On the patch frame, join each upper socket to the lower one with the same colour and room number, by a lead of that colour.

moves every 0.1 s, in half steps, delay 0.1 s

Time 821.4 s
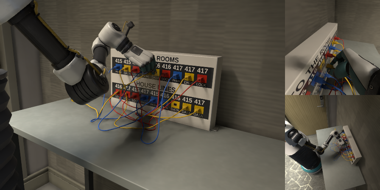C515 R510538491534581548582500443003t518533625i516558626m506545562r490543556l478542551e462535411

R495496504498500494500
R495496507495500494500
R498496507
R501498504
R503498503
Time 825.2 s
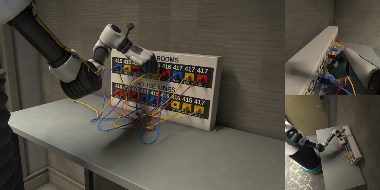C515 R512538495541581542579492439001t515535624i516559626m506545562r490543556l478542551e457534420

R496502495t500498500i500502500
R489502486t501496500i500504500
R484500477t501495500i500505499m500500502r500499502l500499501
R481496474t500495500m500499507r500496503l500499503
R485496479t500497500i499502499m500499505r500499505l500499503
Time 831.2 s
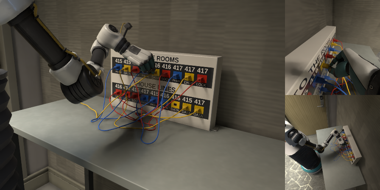C515 R510537491541581542579492439001t515535625i516558626m506544572r490541563l478540557e457536416

R495482497r500500502
Rt500499500l501500501
R499494498r500499501
Rr500499501
Rl500499501
hold
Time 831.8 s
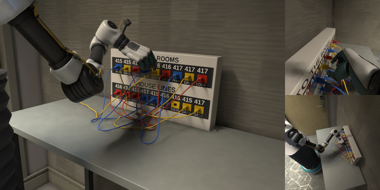C515 R509534491541581542579492439015t515525625i515568625m506544574r490540566l479540559e458535416

R488486495500498500500
R470472489500494500500
R446462498501486502500
R426462520503474500500
R412468544503466500500
R404476559501462502500
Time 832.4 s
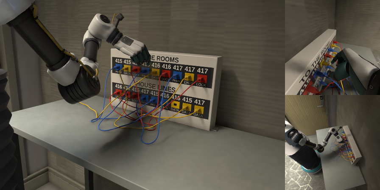C515 R500528492536580547584493447015t515525625i515568625m506544574r490540566l478539560e454537417

R402484563500460503500
R402490563501460502500
R403496562501460502500
R402502563500460500500
R402508563500460500500
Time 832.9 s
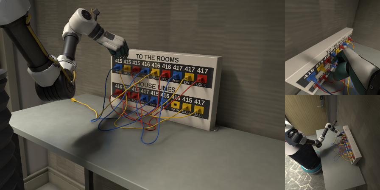C515 R475525508517581557598494479015t515525625i515568625m506544574r490540566l478539560e433540426

R402516563500460500500
R408528561500460500500
R414542559500460500500
R418558555500462500500
R423568551498464501500
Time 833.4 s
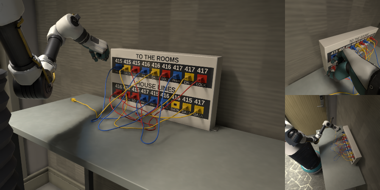C515 R451532525497581558599494514015t515525625i515568625m506544574r490540566l478539560e415540428

R427578547498464501500
R430582545498464501500
R434586542497466503500
R435586541498468504500
R435588538499470506500
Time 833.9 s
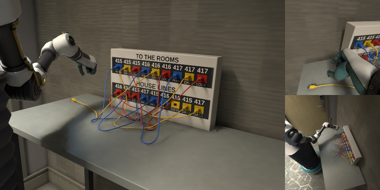C515 R432552538479582552590495544015t515525625i515568625m506544574r490540566l478539560e408541426

R437590537501470504500
R440586534501472504500
R448576528501476504500
R460556520501482504500
R475536510500488503500
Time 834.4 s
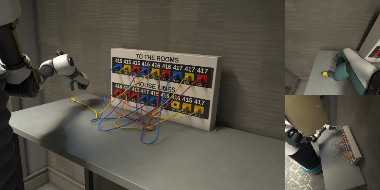C515 R415573547463581545576499565015t515525625i515568625m506544574r490540566l478539560e407539429

R487518506
R491510502500496500500
R493506501
R494502499
hold
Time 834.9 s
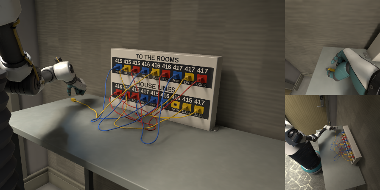C515 R411580549459581542572499570015t515525625i515568625m506544574r490540566l478539560e406538431

R499498498
hold
hold
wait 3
R499496496
hold
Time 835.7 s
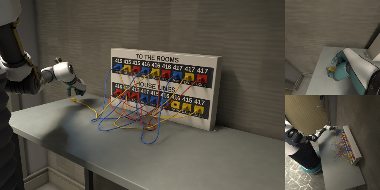C515 R411580549459581542572499570015t515525625i515568625m506544574r490540566l478539560e406537431

hold
R499496498
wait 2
R494502487500492500500t500504499i500497499
R491508479500486500500t501510498i501491498m500500498r500500498l501500499
R491512479500488500500t500504499i500497499m501500500r500501500l501500500
R493512488t501509498i501492498m500500498r500501498l500501498
